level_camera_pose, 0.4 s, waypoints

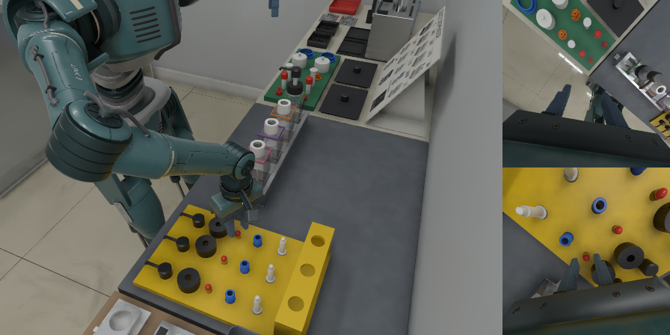R -33 690 541, 0 100 0, -80 0 -60, 28. L 67 423 1173, 1 100 0, 9 0 -100, 56. Base. Camera 740, 0 68 73, 100 0 0
R492673385500600500420500440028 L517606543501600500509500400056 B500500500

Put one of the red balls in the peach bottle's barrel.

R492676385500600500420500440028
